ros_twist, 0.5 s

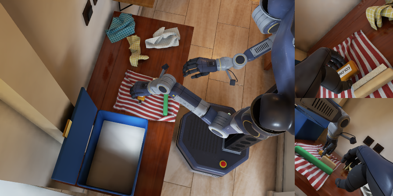R 310 -75 99, 61 19 -77, 73 23 64, 44, tips 15 18 124, 21 76 125, 4 76 125, -13 77 122, -28 79 109. L 522 35 18, 0 0 -100, -100 5 0, 41, tips 15 -18 124, 21 -75 125, 4 -75 125, -12 -75 122, -28 -77 110. Base. Camera 402 538 1233, 7 -37 -93, -97 -23 2

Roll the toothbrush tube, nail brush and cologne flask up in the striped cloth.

right_twist: {linear: {x: 0.000, y: 0.000, z: 0.000}, angular: {x: 0.00, y: 0.00, z: 0.00}}
right_gripper: {position: 0.044}
right_thumb: {thumb_x: 0.000, thumb_y: 0.000, thumb_z: 0.000}
right_index: {index_x: 0.000, index_y: 0.000, index_z: 0.000}
right_middle: {middle_x: 0.000, middle_y: 0.000, middle_z: 0.000}
right_ring: {ring_x: 0.000, ring_y: 0.000, ring_z: 0.000}
right_little: {little_x: 0.000, little_y: 0.000, little_z: 0.000}
left_twist: {linear: {x: 0.000, y: -0.001, z: 0.059}, angular: {x: 0.00, y: 0.00, z: 0.02}}
left_gripper: {position: 0.042}
left_thumb: {thumb_x: 0.000, thumb_y: 0.000, thumb_z: 0.000}
left_index: {index_x: 0.000, index_y: 0.000, index_z: 0.000}
left_middle: {middle_x: 0.000, middle_y: 0.000, middle_z: 0.000}
left_ring: {ring_x: 0.000, ring_y: 0.000, ring_z: 0.000}
left_little: {little_x: 0.000, little_y: 0.000, little_z: 0.000}
cmd_vel: {linear: {x: 0.000, y: 0.000}, angular: {z: 0.000}}
